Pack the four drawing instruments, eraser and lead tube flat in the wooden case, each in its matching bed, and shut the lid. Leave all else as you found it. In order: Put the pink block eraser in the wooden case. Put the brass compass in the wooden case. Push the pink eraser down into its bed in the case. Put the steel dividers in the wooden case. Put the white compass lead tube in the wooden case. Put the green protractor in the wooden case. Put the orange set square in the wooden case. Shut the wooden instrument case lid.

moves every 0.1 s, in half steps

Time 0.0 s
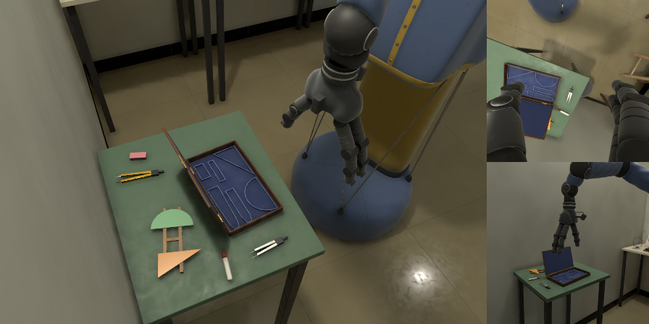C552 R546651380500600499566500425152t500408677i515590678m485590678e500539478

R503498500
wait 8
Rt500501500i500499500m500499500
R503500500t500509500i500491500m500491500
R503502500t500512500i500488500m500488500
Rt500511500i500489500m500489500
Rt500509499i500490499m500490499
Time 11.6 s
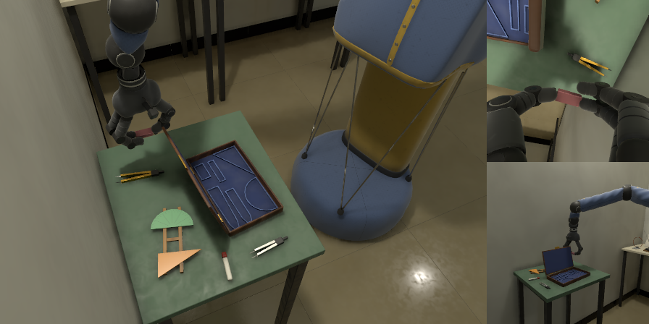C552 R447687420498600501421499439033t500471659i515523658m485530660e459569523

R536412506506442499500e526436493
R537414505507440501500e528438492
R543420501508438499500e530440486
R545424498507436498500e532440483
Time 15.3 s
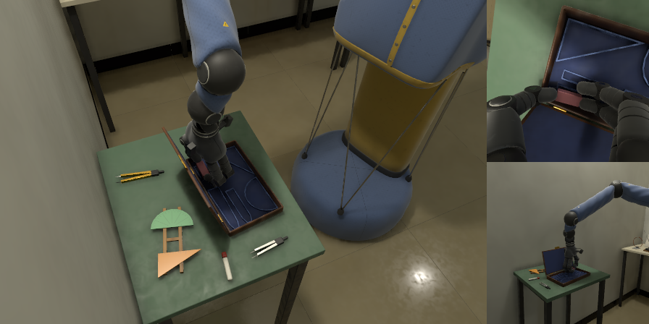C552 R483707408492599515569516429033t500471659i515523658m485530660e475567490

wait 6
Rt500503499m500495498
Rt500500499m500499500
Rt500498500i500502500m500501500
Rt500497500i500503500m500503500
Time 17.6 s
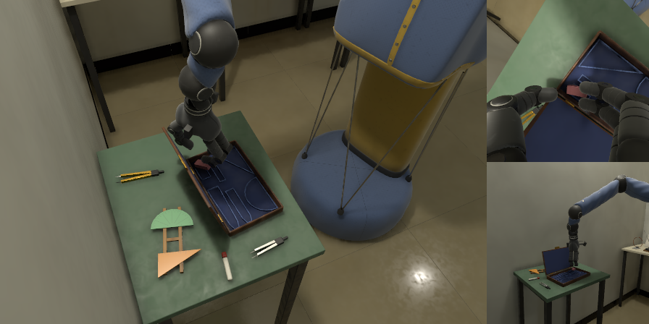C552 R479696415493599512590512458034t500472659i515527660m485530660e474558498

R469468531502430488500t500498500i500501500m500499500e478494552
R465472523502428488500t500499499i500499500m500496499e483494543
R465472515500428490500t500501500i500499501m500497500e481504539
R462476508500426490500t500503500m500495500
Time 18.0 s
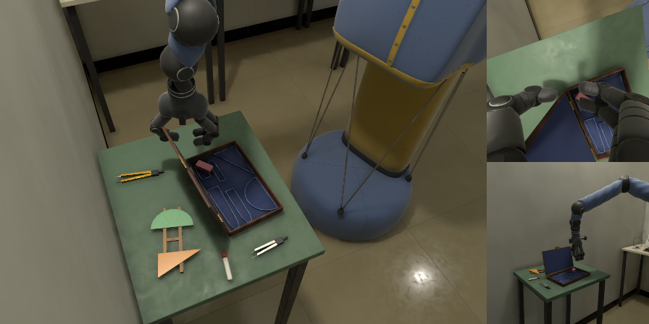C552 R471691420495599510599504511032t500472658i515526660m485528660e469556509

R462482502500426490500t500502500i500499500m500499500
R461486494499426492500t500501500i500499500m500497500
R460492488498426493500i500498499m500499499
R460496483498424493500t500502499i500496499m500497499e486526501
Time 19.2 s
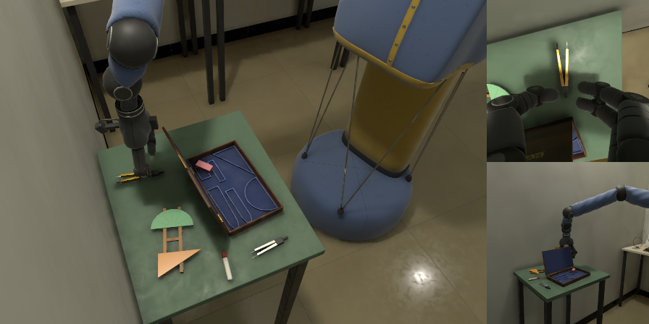C552 R446700406500600501484499599028t500474659i515524660m485525660e464571507

R483550483497476500500e495546478
R492530491499490502500
R500506497
hold
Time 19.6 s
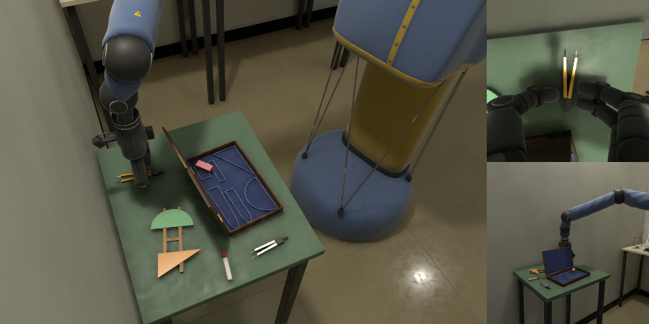C552 R444706405500600501476499597028t500474659i515525660m485525660e464576504

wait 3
R503498500
hold
hold
R503512503
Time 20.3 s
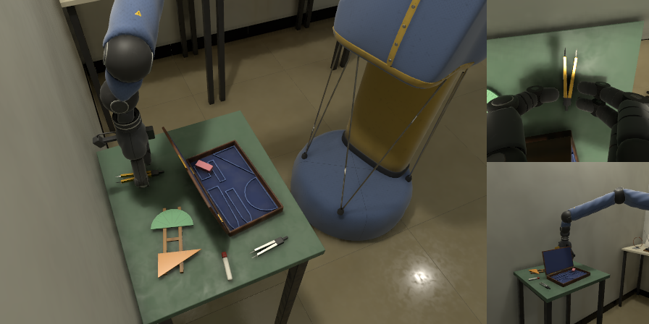C552 R444706405500600501477499597028t500474659i515525660m485525660e464576504

R505526504500498500500
R505526504
R503514500
hold
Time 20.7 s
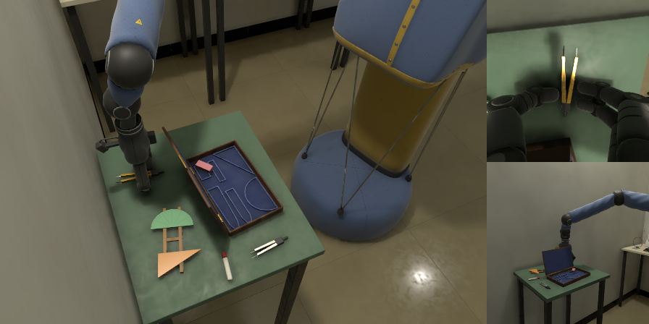C552 R444711405500600501476499597028t500474658i515525660m485525660e463579504

hold
Rt500504500i500496500m500496500
Rt500505500i500495500m500495500
Rm500495500
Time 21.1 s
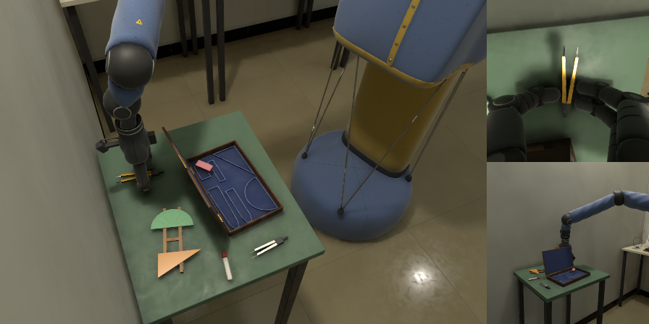C552 R444711405500600501476499597022t500477658i515522660m485522660e463580504

Ri500495500m500495500
R504500501t500502500i500495500m500495500
Rm500495500
Rt500498500i500500501m500495500
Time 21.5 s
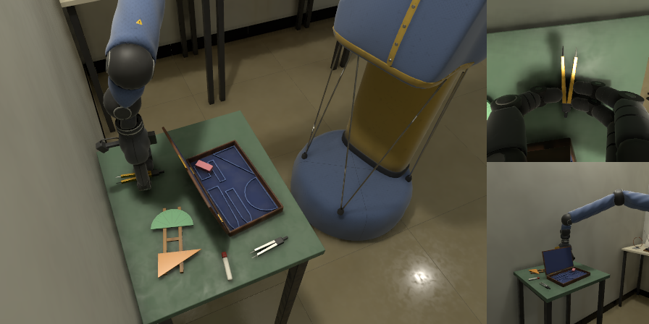C552 R444711405500600501476499597015t500480658i515518660m485517660e463580504

Rt500499500m500500501
Rt500504498i500497498m500497498
R503500500t500510496i500493497m500494497
Rt500513494i500490495m500491495
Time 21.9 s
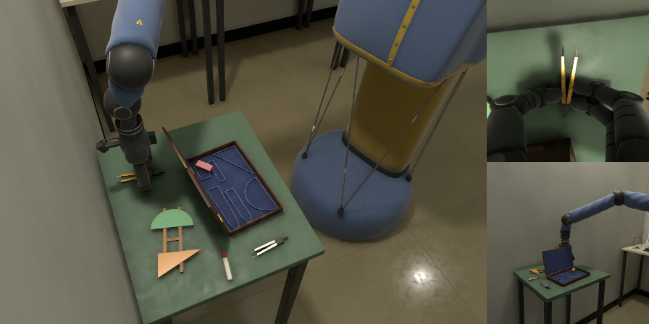C552 R444711405500600501476499597012t500481657i515516659m485515659e463580504

hold
Rt500512495i500489496m500490496
hold
hold
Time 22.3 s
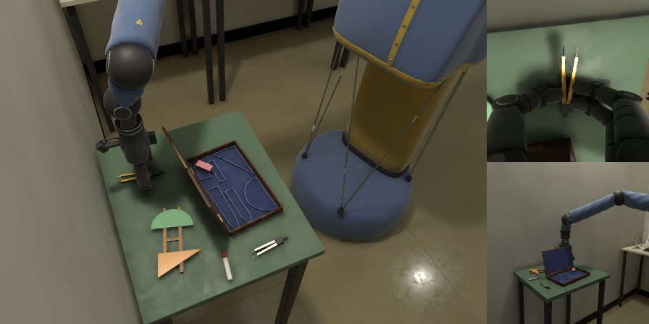C552 R444711405500600501476499597011t500482658i515516660m485514660e463580504

R504470495t500511494i500489495
R509438489500502500500
R514406480499506502500
R516390477497514503500
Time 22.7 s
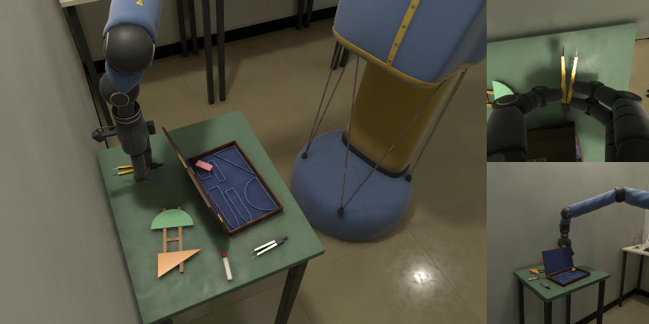C552 R446697402499600500479500598011t500481658i515516660m485514660e465573504

R520388472496524505500
R523394472496530507500e520454491
R525398469496536507500e522458489
R529404467494540508500e520462491
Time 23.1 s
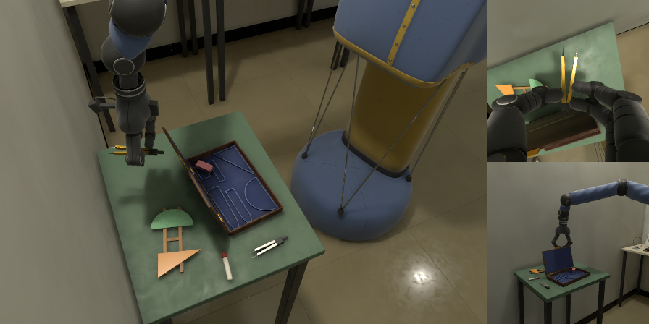C552 R449677397495600497499503600011t500481658i515516660m485514660e469562505

R539412468492542506500e520466491
R551418467491542508500e522466489
R569440469489544507500e528458484
R584462470489544507500e528464482
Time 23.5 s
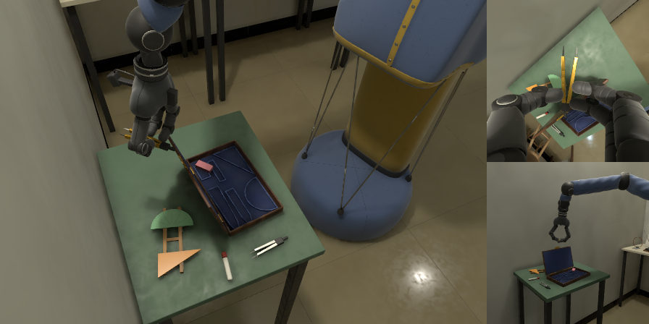C552 R462660389487599492535512593011t500481658i515516660m485514660e474553503

R593488481488544505500e514490483
R595508488486544504500e503510484
R594530492486544504500e502516478
R589544493486542504500e515502469
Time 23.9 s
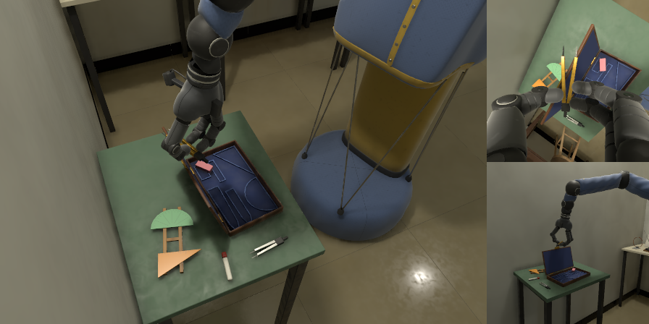C552 R482663386479597487562523575011t500481658i515516660m485514660e476551500

R583558493486538501500e516508464
R576570493486536501500e506530461
R566584492486534501500e500552453
R560590490487530500500
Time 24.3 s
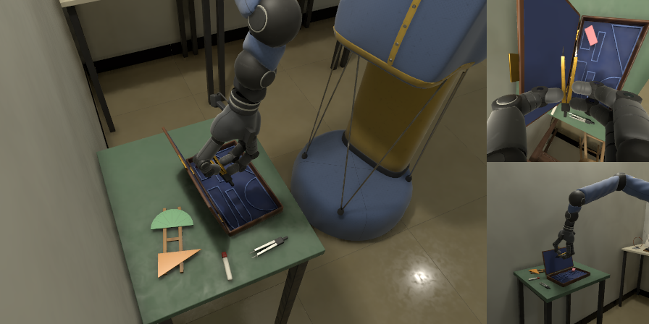C552 R497680384474595484579531553011t500481658i515516660m485514660e479556491

R554598488492520501500
R547600487496510502500
R533588488
R518568491e493564476
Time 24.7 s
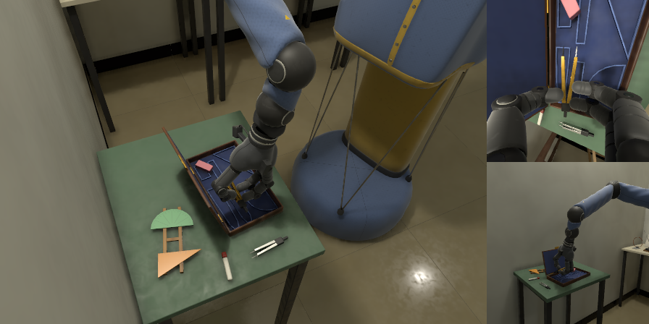C552 R505700381472595483583533546011t500481658i515516660m485514660e480570480

R510536498e489548491
R504510501e493522499
R503496500e497506500
Re500502500
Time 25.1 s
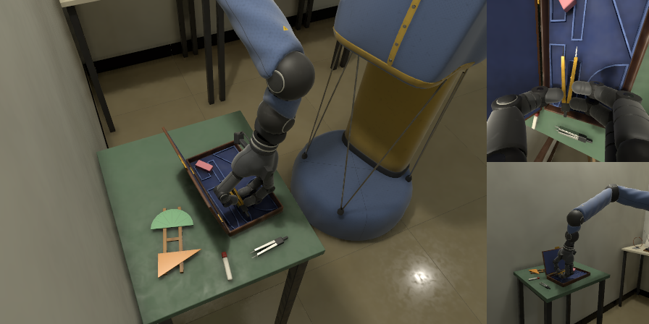C552 R505704381472595483582533546011t500481658i515516660m485514660e479575479

hold
hold
hold
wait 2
R498502499500502500500
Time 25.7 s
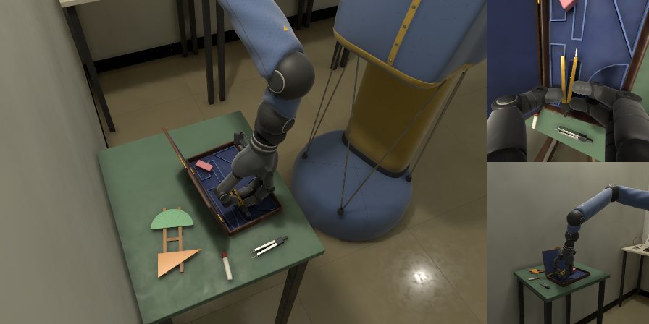C552 R505704381472595483583533546011t500481658i515516660m485514660e479575479

R494508498500502497500
R496510499
R500506500
hold
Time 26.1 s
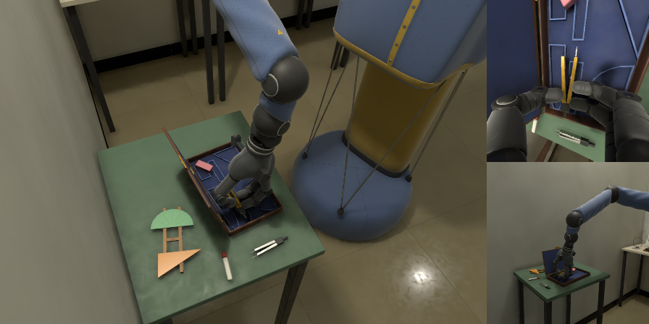C552 R504706380474595483583531546011t500481658i515516660m485514660e478577479

hold
R503498500
hold
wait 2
Rt500506497i500495498m500495498
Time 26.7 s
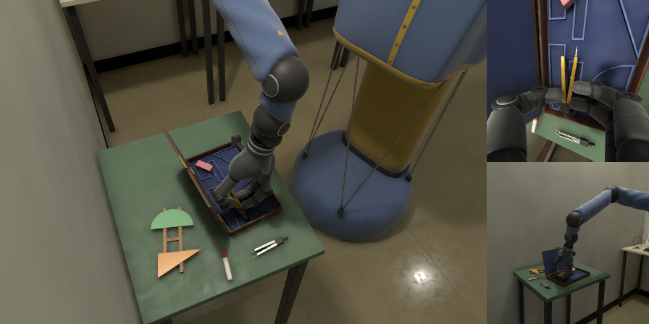C552 R504706380474595483583531545011t500481658i515516660m485514660e478577479

Rt500501500i500499500m500499500
Rt500498500i500501500m500501500
Rt500497500i500503500m500503500
Rt500496500i500505500m500505500
